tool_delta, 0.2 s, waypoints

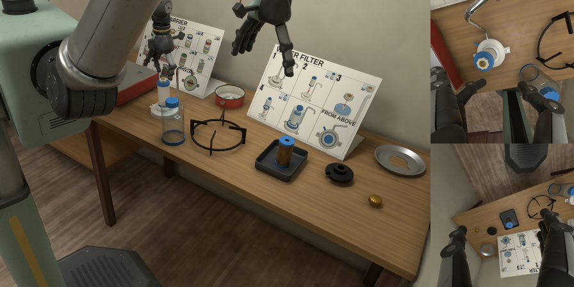R 123 320 755, 0 100 0, -63 0 77, 126, tips 0 -75 145, 23 74 147, 0 74 147, -23 74 147. L -164 567 1176, 0 100 1, 63 0 -78, 56, tips 0 37 145, 23 -98 133, 0 -36 147, -23 -94 136. Base. Camera 1550, 2 60 80, 100 -4 0

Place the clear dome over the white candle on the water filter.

R500500500500500500500 L487532499500499448504t500502500i500496496m500499500r500496497 B500500500
